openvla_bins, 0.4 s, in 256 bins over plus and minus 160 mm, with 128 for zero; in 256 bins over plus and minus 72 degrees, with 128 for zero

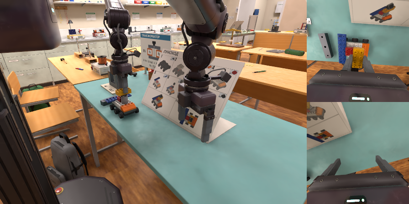R 116 72 511, 2 90 44, 39 40 -83, 110. L -135 -58 766, 2 90 44, 59 35 -73, 31. Base. Camera 402, -2 -90 -44

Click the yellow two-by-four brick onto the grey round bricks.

128 128 128 128 128 128 255 128 131 130 128 128 128 1 128 128 128
